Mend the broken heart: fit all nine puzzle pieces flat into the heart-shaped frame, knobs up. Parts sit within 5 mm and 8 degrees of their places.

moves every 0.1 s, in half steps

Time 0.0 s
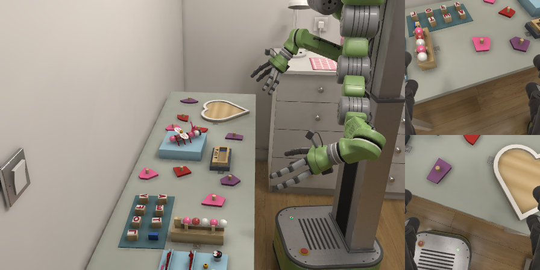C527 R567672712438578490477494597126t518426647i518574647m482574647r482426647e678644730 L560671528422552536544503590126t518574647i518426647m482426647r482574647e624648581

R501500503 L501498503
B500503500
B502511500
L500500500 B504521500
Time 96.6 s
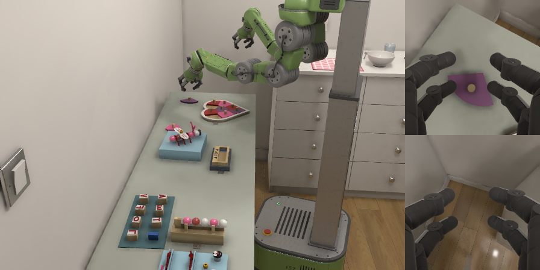C527 R558670868485577562597500523035t518474646i518526646m482526647r482474647e605658772 L483702787475577559592500539036t518526647i518474647m482474647r482526647e551650692

hold
L504496497
hold
hold
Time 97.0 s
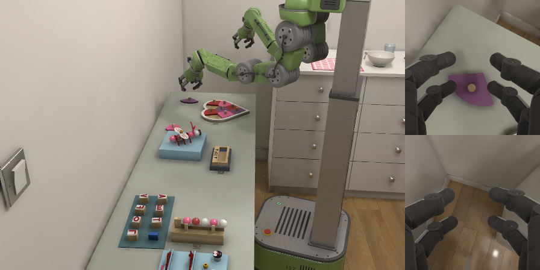C527 R558670868485577562597500523035t518474646i518526646m482526647r482474647e605658772 L484702787474576559592501539036t518526647i518474647m482474647r482526647e551651692

L501516498t500498500i500502500m500502500r500498500
L500532500t500496499i500506498m500507498r500493498
L501542498t500498500i500502500m500503500r500497500
L501542498501500498500t500498500i500502500m500502500r500497500
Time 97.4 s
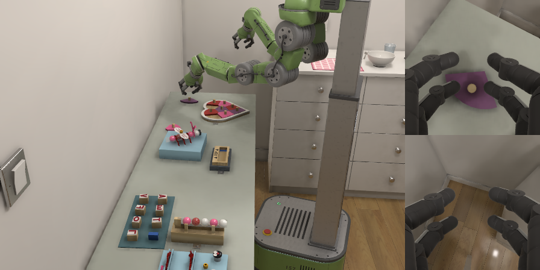C527 R558670868485577562597500523035t518474646i518526646m482526647r482474647e605658772 L483709787475576559592500539030t518523646i518477646m482478646r482522646e551652693

L502542496t500495499i500506499m500506499r500494499
L501532498t500499500i500501500m500501500r500499500
L501518498t500496499i500506499m500506498r500494498
Lt500501501i500498501m500498501r500503501
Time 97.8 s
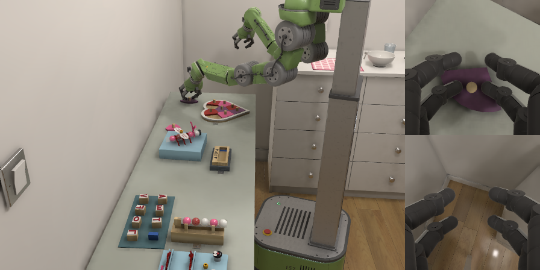C527 R558670868485577562597500523035t518474646i518526646m482526647r482474647e605658772 L483715787475576560592500539022t518520646i518481646m482482645r482518646e550654693

hold
L502498496t500499501i500500501m500500501r500500501
Lt500495500i500504500m500504500r500495500
Lt500494500m500505500
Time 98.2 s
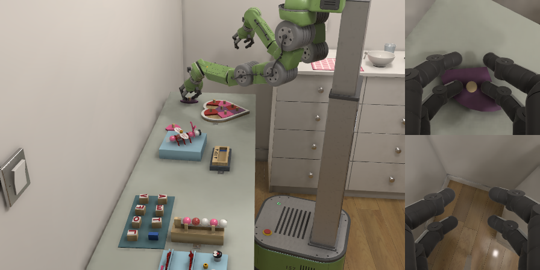C527 R558670868485577562597500523035t518474646i518526646m482526647r482474647e605658772 L483715787475576560592500539020t518517647i518482646m482482646r482517647e550654693

Lt500494500i500505500m500505500r500495500
Lt500495500i500504500m500505500r500495500
Lt500495500i500504500m500505500r500495500
Lt500495500i500505500m500505500r500495500
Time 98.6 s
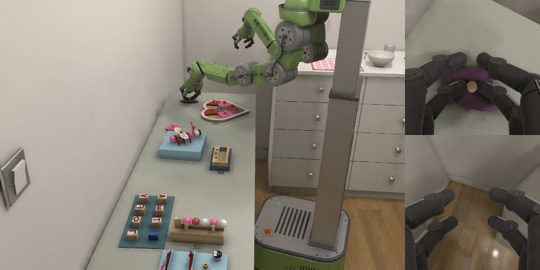C527 R558670868485577562597500523035t518474646i518526646m482526647r482474647e605658772 L483715787475576560592500539008t518511647i518487646m482487647r482513647e550654693

Lt500495500i500505500m500500499r500500499
Lt500495500i500505500m500500499r500500499
Lt500496500i500505500
Li500505500
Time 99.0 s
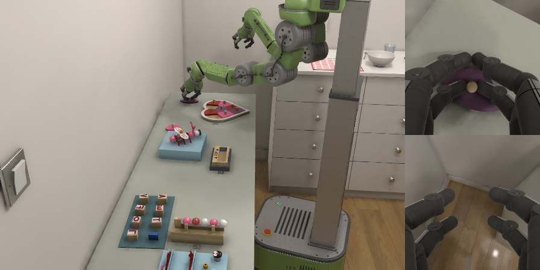C527 R558670868485577562597500523035t518474646i518526646m482526647r482474647e605658772 L483715787475576559592500539000t518506647i518492647m482486646r482514647e550654693

Lt500499499i500501499r500499499
Lt500495498i500506497m500506498r500493498
Lt500496498i500504497m500505498r500495498
Li500504498
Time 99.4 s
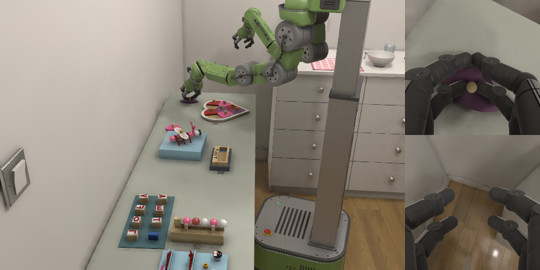C527 R558670868485577562597500523035t518474646i518526646m482526647r482474647e605658772 L483715787475576560592500539000t518505647i518492646m482487646r482512646e550654693

L501494498
L501476498r500496499
L505454494
L518438471500504500500
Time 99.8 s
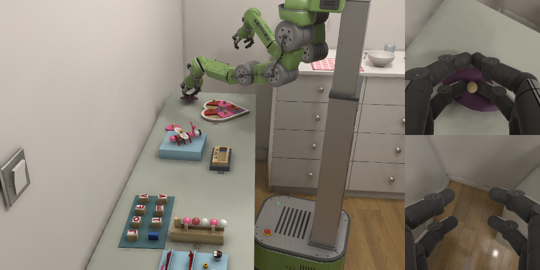C527 R558670868485577562597500523035t518474646i518526646m482526647r482474647e605658772 L484709786475576560592500539000t518505646i518492646m482487646r482513646e551653692

L533434445500508500500m500504499
L544452421500514500500e541522435
L552476407500518500500e546532429
L556494400498518499500
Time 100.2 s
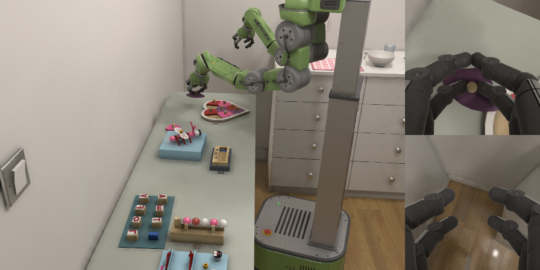C527 R558670868485577562597500523035t518474646i518526646m482526647r482474647e605658772 L494700770481576562596501529000t518505646i518492646m482487646r482512646e560657680

L558498399498518499500
L558500399500518500500
L558502399500518500500
L556504400499518497500
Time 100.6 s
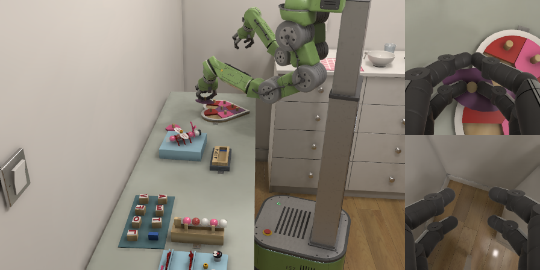C527 R558670868485577562597500523035t518474646i518526646m482526647r482474647e605658772 L506700749488576563598501518000t518505646i518492646m482487646r482513646e572661664

L554508404499520497500
L546516420500516500500t500498498
L535528439500510500500
L521538464t500498499i500503499
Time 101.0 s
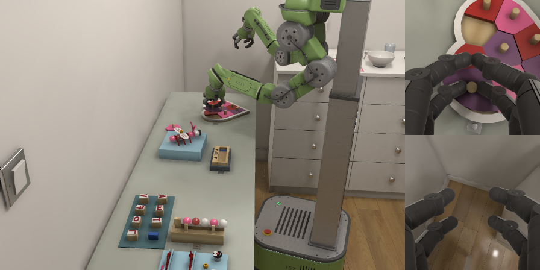C527 R558670868485577562597500523035t518474646i518526646m482526647r482474647e605658772 L514704734494576564600501508000t518505646i518492646m482487646r482513646e583662655

L510540483
L503526495
L501510498500502500500
hold
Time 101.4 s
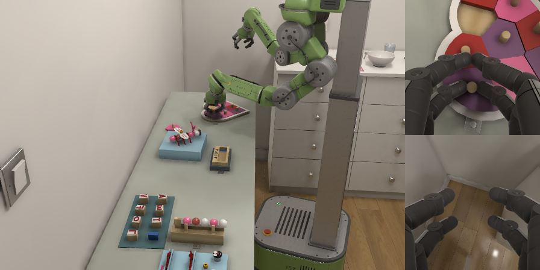C527 R558670868485577562597500523035t518474646i518526646m482526647r482474647e605658772 L515709733495577564600501507000t518505646i518492646m482487646r482513646e585663654

hold
L504502497500502500500
L504506497500504500500
L502510496
L501510498
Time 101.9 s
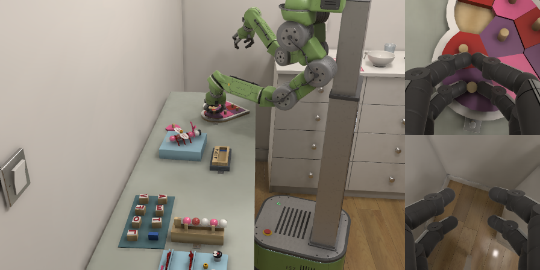C527 R558670868485577562597500523035t518474646i518526646m482526647r482474647e605658772 L515710733496577564600501505000t518505646i518492646m482487646r482512646e584664654

L501508498
L501506498t500497499i500504499
L501508498
L501508498
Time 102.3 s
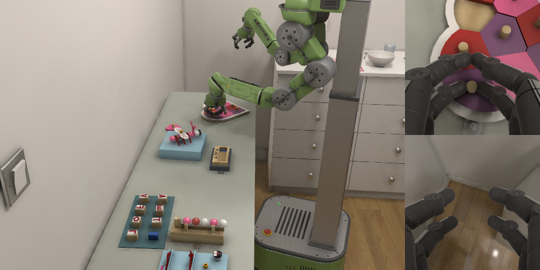C527 R558670868485577562597500523035t518474646i518526646m482526647r482474647e605658772 L515712733496577564600501506000t518505646i518492646m482487646r482512646e584664654

Li500504498
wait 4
L502502496
hold
hold
L501502498t500498499i500503499
Lt500502499i500499499m500502499r500499499
Lt500510500i500493500m500497500r500503500
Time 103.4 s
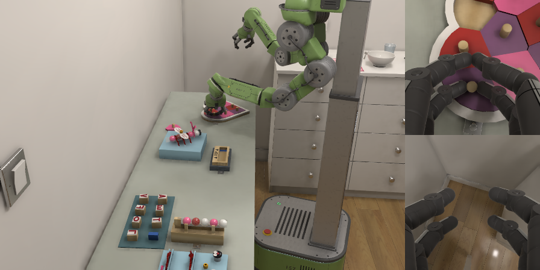C527 R558670868485577562597500523035t518474646i518526646m482526647r482474647e605658772 L515713733496577564600501506000t518506646i518492646m482487646r482513646e584664654

Lt500514500i500488500m500494500r500507500
Li500489501m500494501r500507501
Lm500494501r500507501
Li500498500m500494501r500506501
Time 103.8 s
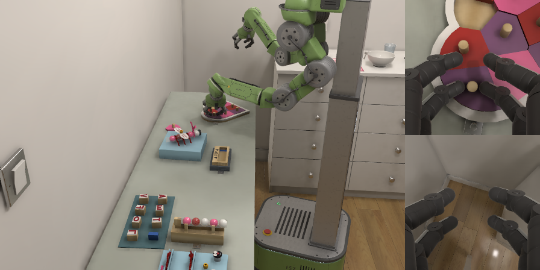C527 R558670868485577562597500523035t518474646i518526646m482526647r482474647e605658772 L515713733496577564600501506022t518519646i518481646m482483646r482517646e584664654

Lr500506501
L501498498
L501480498r500504501
L500458496t500504500i500496500m500494500r500507501
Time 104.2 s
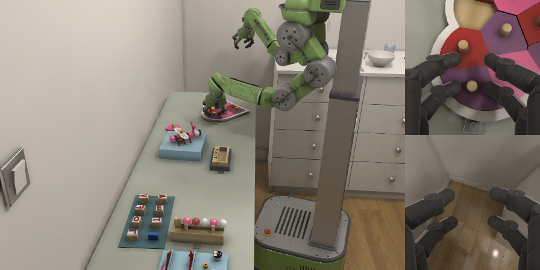C527 R558670868485577562597500523035t518474646i518526646m482526647r482474647e605658772 L515712733496577564600501506023t518520646i518481646m482479647r482522647e584664654

L490436484500496500500t500506500i500493500
L480434473500490500500r500503500
L479452475500478500500m500499500
L484476482498468499500
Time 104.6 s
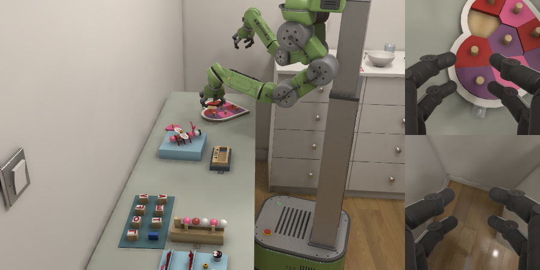C527 R558670868485577562597500523035t518474646i518526646m482526647r482474647e605658772 L511700729491577564599501514035t518525646i518474646m482474647r482526647e585661654

L489488486498462499500
L487490485498460499500
L488492483498460499500
L487492481498460499500
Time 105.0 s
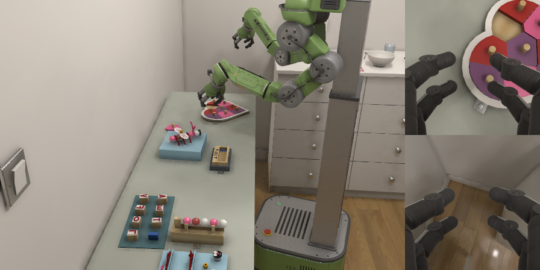C527 R558670868485577562597500523035t518474646i518526646m482526647r482474647e605658772 L508698726475578557591500541036t518525646i518474646m482474647r482526647e590660651

L487494481500460500500
L485494480500460500500
L483494479497460501500e505502494
Re499500502 L482494476498460499500e499514497
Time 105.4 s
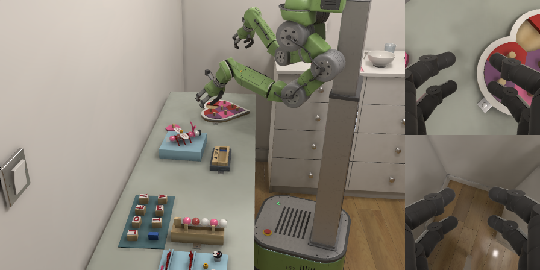C527 R558670868485577563597500523035t518474646i518526646m482526647r482474647e605658772 L504697722460579547576500565036t518525646i518474646m482474647r482526647e592659649

L482494476498460499500e498510499
L481494475498460499500e495502502
L481494475498460499500
L481496474498460499500
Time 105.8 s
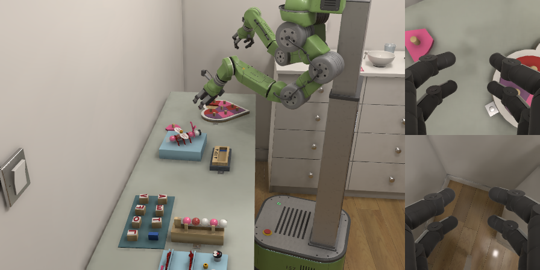C527 R558670868485577562597500523035t518474646i518526646m482526647r482474647e605658772 L500696716449579533554500584036t518525646i518474646m482474647r482526647e591660649

L482494476500460500500
L482496476501460498500
L481496474499460497500
L481496474498460499500
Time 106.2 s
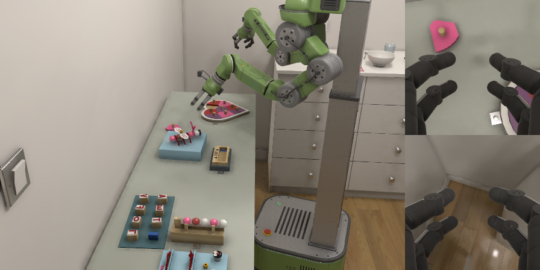C527 R558670868485577562597500523035t518474646i518526646m482526647r482474647e605658772 L495695711443580516527500596036t518525646i518474646m482474647r482526647e589660651

L482494476500460500500
L484494477501462498500
L487496481501468498500
L490498484498478499500
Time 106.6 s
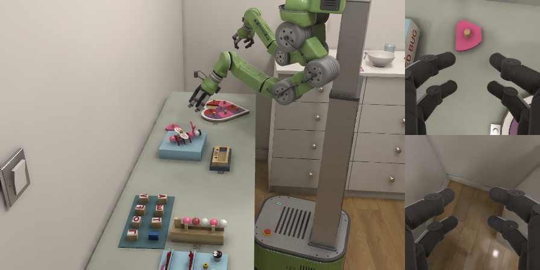C527 R558670868485577562597500523035t518474646i518526646m482526647r482474647e605658772 L492694706441581501501500600036t518525646i518474646m482474647r482526647e585658655

L496498489500488500500
L500498496500496500500
hold
hold
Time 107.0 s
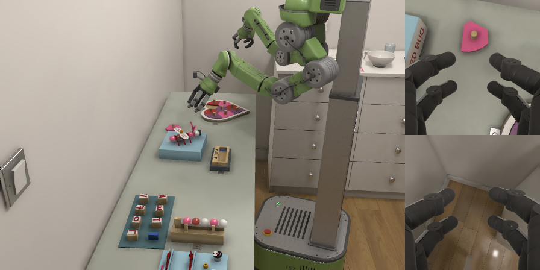C527 R558670868485577562597500523035t518474646i518526646m482526647r482474647e605658772 L491694705441581497496500600036t518525646i518474646m482474647r482526647e584658656

L501498498 B501500500
B508503500
B521508501
B535514501
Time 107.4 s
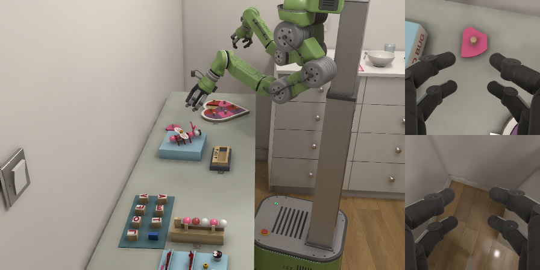C527 R554670868484577562597501523035t518474646i518526646m482526647r482474647e601658772 L487693705441580497496500600036t518525646i518474646m482474647r482526647e580658656

B543517501
B545518501
B539516501
B527511500
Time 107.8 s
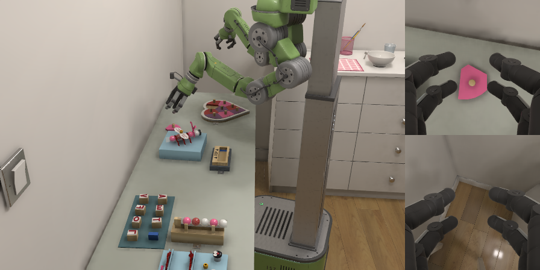C527 R530671868486577562597499523035t518474646i518526646m482526647r482474647e582658772 L464695704442582497495500600036t518525646i518474646m482474647r482526647e561658656

hold
hold
hold
hold
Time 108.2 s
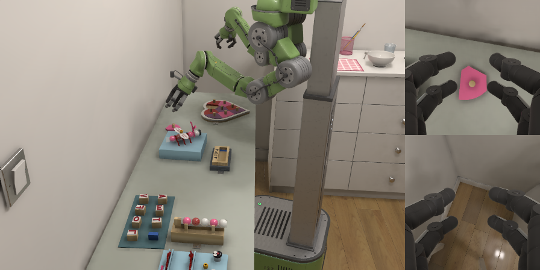C527 R534670868485576563597501523035t518474646i518526646m482526647r482474647e580658772 L467693704441581497496500600036t518525646i518474646m482474647r482526647e559658655

hold
hold
hold
hold
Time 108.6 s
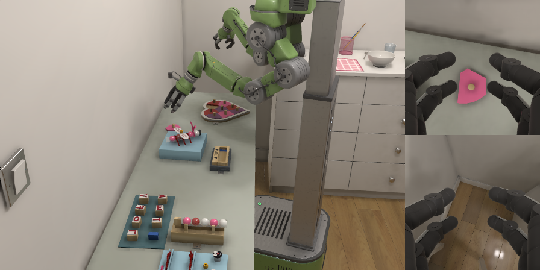C527 R531671868485577562597500523035t518474646i518526646m482526647r482474647e579658772 L464695705442581497495500600036t518525646i518474646m482474647r482526647e558658656

hold
hold
hold
Re501492498 L498514499e501492498
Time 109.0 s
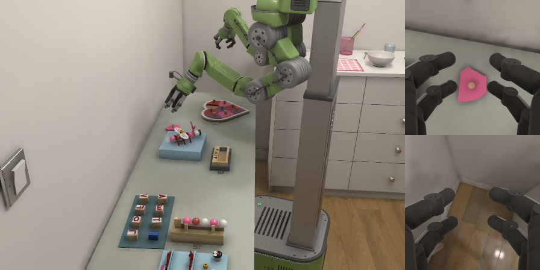C527 R532670868485577562597500523035t518474646i518526646m482526647r482474647e579658772 L465694705441581497496500600036t518525646i518474646m482474647r482526647e558658656

L498528499e504496497
Re501496498 L499534497e504506497
L502532496
L501518498
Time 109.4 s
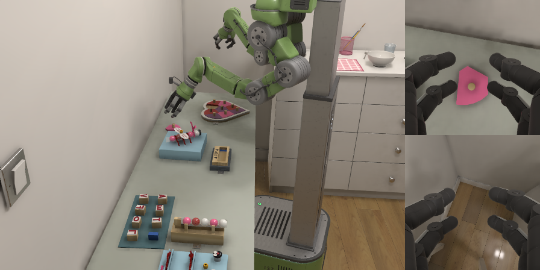C527 R532670868485577562597500523035t518474646i518526646m482526647r482474647e580657771 L465701705442581497495500600036t518525646i518474646m482474647r482526647e559659655

hold
hold
hold
L501516498t500496500i500504500m500504500r500495500
L504536497
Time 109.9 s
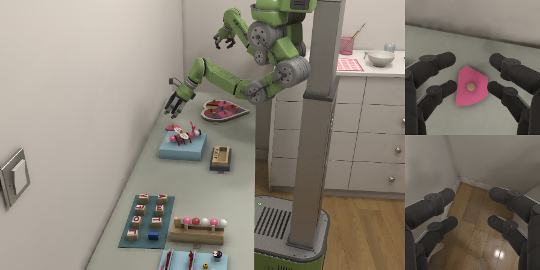C527 R532670868485577562597500523035t518474646i518526646m482526647r482474647e580657772 L465703705441581497496500600034t518525646i518474646m482475647r482526647e559659655

L504546497i500504500
L501548498t500497499i500505499m500505498r500494498
L501542498502500501500t500500501i500501500m500501500r500499500
L502536496r500501500
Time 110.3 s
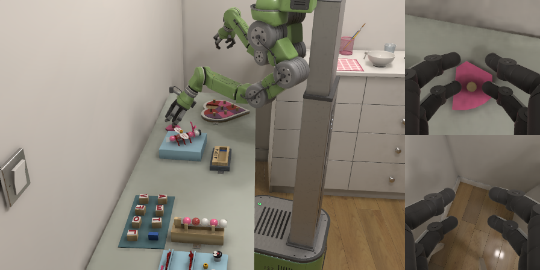C527 R532670868485577562597500523035t518474646i518526646m482526647r482474647e580657772 L465713705441581497495500600025t518521646i518479646m482480646r482519646e559662655

L501522498t500501501i500499501
hold
hold
Lt500496499i500503500m500502500r500498500
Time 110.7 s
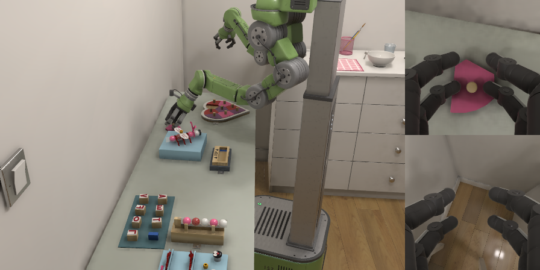C527 R532670868485577562597500523035t518474646i518526646m482526647r482474647e580657771 L465715705441581498495500600027t518522647i518478647m482478646r482521646e559663655

Lt500494499i500505500m500504500r500496500
Li500505500
Lt500496500i500505500m500505500r500496500
Lt500496500i500505500m500505500r500496500
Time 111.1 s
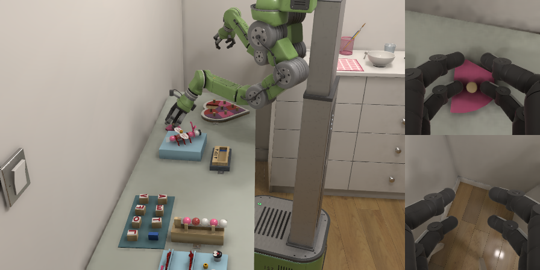C527 R532670868485577562597500523035t518474646i518526646m482526647r482474647e579657772 L465715705441581498495500600015t518515646i518484647m482482646r482517646e559663655

Li500505500r500496500
Lt500496500i500505500m500505500r500496500
Lt500496500i500505500m500505500r500496500
Lt500496500i500505500m500505500r500496500
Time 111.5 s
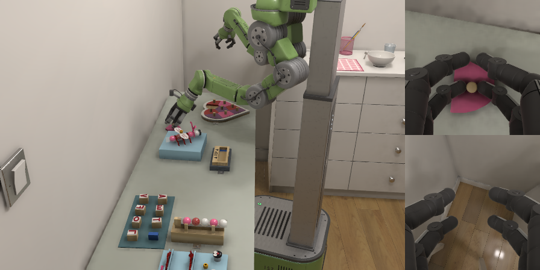C527 R532670868485577562597500523035t518474646i518526646m482526647r482474647e579657772 L465715705441581498495500600004t518510646i518490647m482486647r482513647e559663655

Lt500496500i500505500m500505500r500498500
Lt500496501i500505500m500500499r500501500
Lt500496501i500504500m500500499
Lt500499499i500503498m500505498r500496498
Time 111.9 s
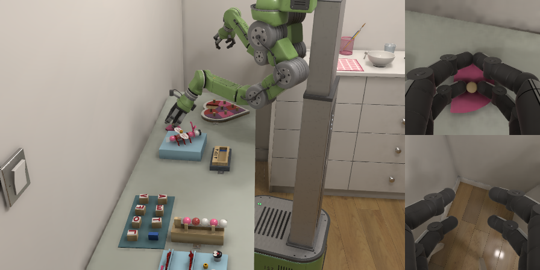C527 R532670868485577562597500523035t518474646i518526646m482526647r482474647e579657772 L465715705441581498495500600000t518507647i518493647m482486646r482513646e559663655

Lt500496497i500508496m500510497r500491497
Lt500498498i500505497m500507498r500494498
Lt500498499
hold
L503498499
L503480499
L504458500
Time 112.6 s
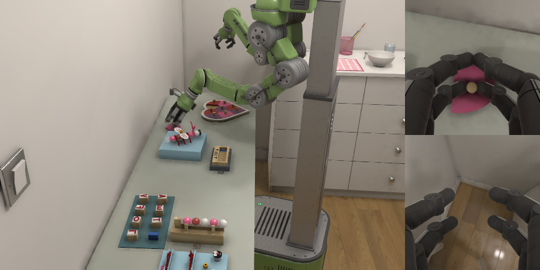C527 R532670868485577562597500523035t518474646i518526646m482526647r482474647e579657772 L465713705441581498495500600000t518507646i518494646m482487646r482512646e559662655

L512440512500504500500
L522440524500510500500
L522456524500520500500
L517480517500532500500
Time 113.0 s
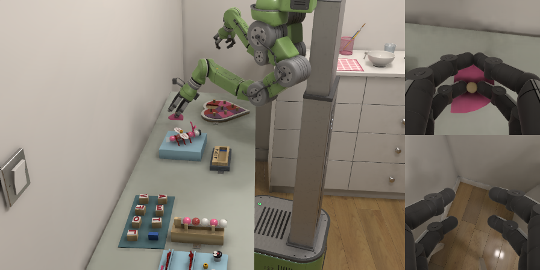C527 R532670868485577562597500523035t518474646i518526646m482526647r482474647e580657772 L469703709441581504506500600000t518507646i518494646m482487646r482512646e560659654

L511492514500538500500
L512494512500538500500
L513494515500538500500
L515494516500540500500
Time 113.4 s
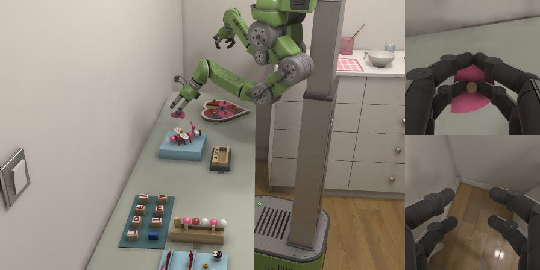C527 R532670868485577562597500523035t518474646i518526646m482526647r482474647e579657772 L471701713445581519533500594000t518507646i518494646m482487646r482512646e563659651

L517496517500540500500
L517496517502538501500
L518498517502538501500
L519498520500540500500
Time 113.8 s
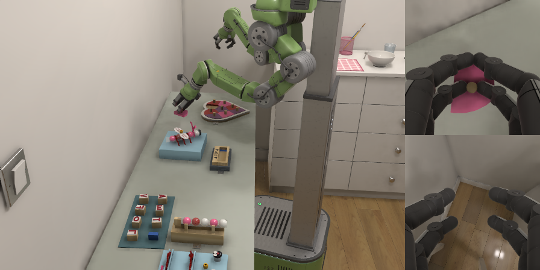C527 R532670868485577562597500523035t518474646i518526646m482526647r482474647e579657772 L475701718452581535558500581000t518507646i518494646m482487646r482512646e566660649

L519498520500540500500
L519498520500538500500
L519500520501538498500t500499499
L520500523501540498500
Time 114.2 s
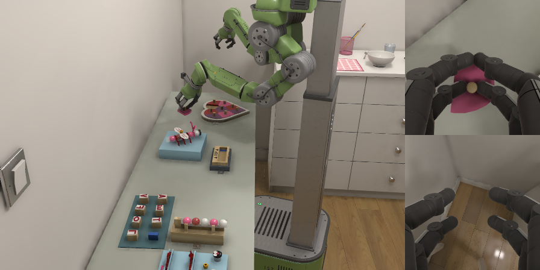C527 R532670868485577562597500523035t518474646i518526646m482526647r482474647e579657772 L479701723464581547579500562000t518508646i518494646m482487646r482512646e565660650

L521500521500540500500
L521498521500538500500t500498499
L521498521500538500500
L521500521500538500500
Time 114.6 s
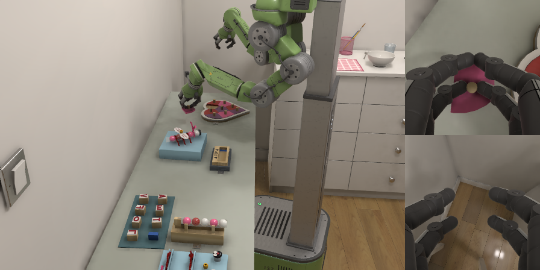C527 R532670868485577562597500523035t518474646i518526646m482526647r482474647e579657772 L484701728478581555593500537000t518508646i518495646m482487646r482512646e563660652

L519500520500540500500
L519500520501540498500
L522498519501538498500
L522498519500538500500
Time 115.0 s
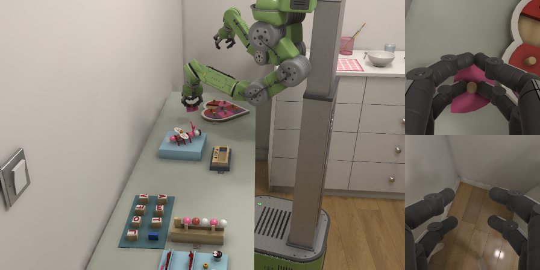C527 R532670868485577562597500523035t518474646i518526646m482526647r482474647e580657772 L489701733494581559600500510000t518508646i518495646m482487646r482512646e558660655

L521498521500538500500
L521498521500540500500
L521498521500540500500
L521498521501538498500
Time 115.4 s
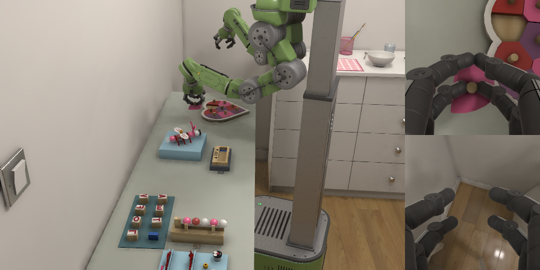C527 R532670868485577562597500523035t518474646i518526646m482526647r482474647e580657771 L493701737511581558598500481000t518508646i518495646m482487646r482512646e552659659

L520500518501538498500
L520500518500538500500
L522498519500538500500
L522498519500538500500
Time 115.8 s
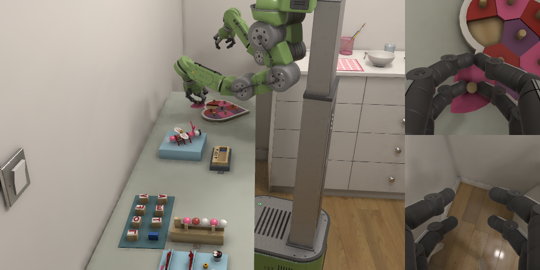C527 R532670868485577562597500523035t518474646i518526646m482526647r482474647e580657771 L498701742527581552589500455000t518508646i518495646m482487646r482512646e545657664

L520498518500538500500
L519498520500538500500
L520498518500540500500
L520498518500540500500
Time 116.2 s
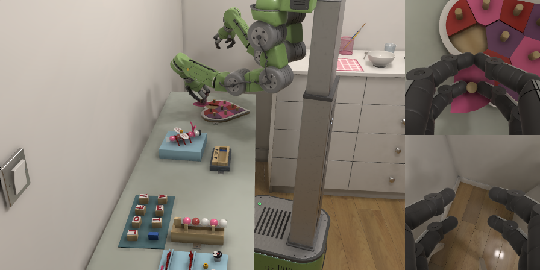C527 R532670868485577562597500523035t518474646i518526646m482526647r482474647e580657771 L503701746540581543573500431000t518508646i518495646m482487646r482512646e539655670

L520498518500538500500
L520498518500538500500
L520498518500538500500
L520498518500538500500
